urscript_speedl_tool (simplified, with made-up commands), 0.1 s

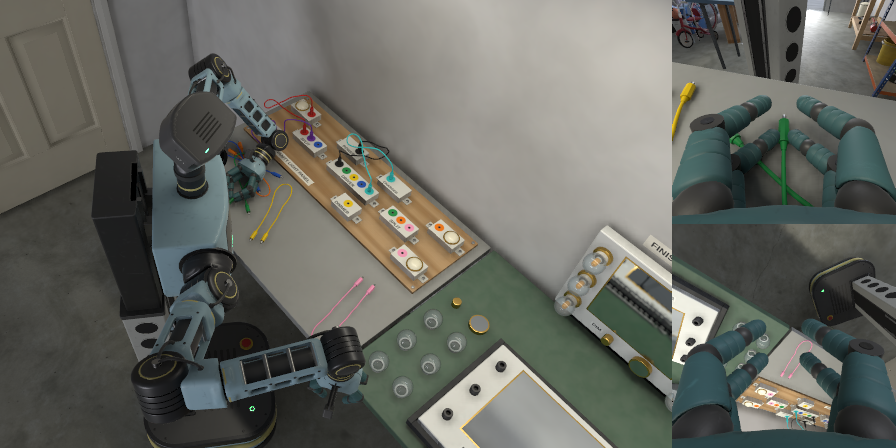R 88 1197 517, 3 99 13, -97 0 24, 31, tips 19 -24 131, 19 24 131, -19 24 131, -19 -24 131. L -209 1473 1246, -53 32 -79, -83 0 56, 22, tips 19 19 131, 19 -19 131, -19 -11 130, -19 11 129. Base. Camera 1500, 6 79 61, 100 -7 0

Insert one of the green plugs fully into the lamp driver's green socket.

right: speedl(in_tool([-0.001, -0.003, 0.001, 0.00, 0.00, 0.00]), a=5)
right: rq_move(183)
right: set_thumb([0.000, 0.000, 0.000])
right: set_index([0.000, 0.000, 0.000])
right: set_middle([0.000, 0.000, 0.000])
right: set_ring([0.000, 0.000, 0.000])
left: speedl(in_tool([0.080, -0.002, -0.039, 0.13, -0.14, -0.02]), a=5)
left: rq_move(205)
left: set_thumb([0.000, 0.000, 0.000])
left: set_index([0.000, 0.000, 0.000])
left: set_middle([0.000, 0.000, 0.000])
left: set_ring([0.000, 0.000, 0.000])
set_base([0.000, 0.000, 0.00])
